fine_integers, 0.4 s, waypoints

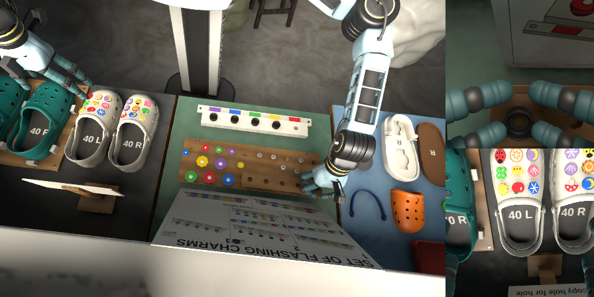R 465 -210 240, 0 0 -100, 0 100 0, 112, tips 19 -66 131, 19 66 131, -19 66 131, -19 -66 131. L 569 491 30, 33 2 -94, 5 -100 -1, 9, tips 19 13 109, 19 -12 109, -19 -18 109, -19 17 109. Base. Camera 735 189 710, -36 0 -93, -15 99 6
46532,-21033,23962,-1,-31394,10,11170,1858,-6585,13116,1857,6570,13122,-1857,6570,13121,-1857,-6570,13121,56856,49077,2955,-30800,-686,-5308,932,1857,1321,10853,1857,-1231,10851,-1857,-1792,10860,-1857,1707,10896,0,0,0

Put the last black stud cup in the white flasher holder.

46562,-21015,23953,0,-31404,1,11170,1858,-6583,13117,1857,6567,13123,-1857,6567,13123,-1857,-6567,13123,56480,48997,4806,-30798,-684,-5315,503,1857,1142,10730,1857,-928,10614,-1857,-1240,10633,-1857,1052,10679,-1,-7,-3
